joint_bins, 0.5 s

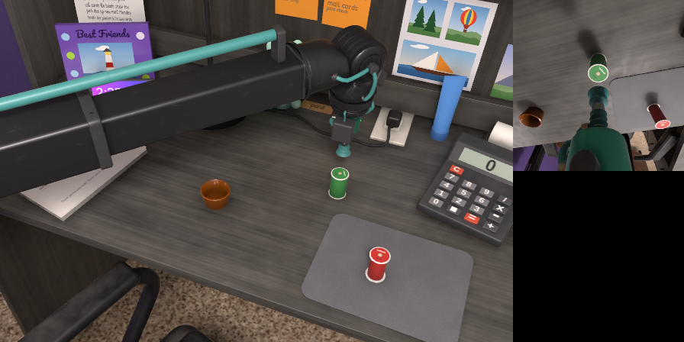R joints 44 91 269 262 0 -91 -44, 781 -698 100, 0 0 -100, 0 -100 0, 40. Torso joints 530. Camera 62 -827 738, 67 27 -69, 38 -93 0

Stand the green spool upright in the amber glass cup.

128 123 128 128 128 133 128 255 128
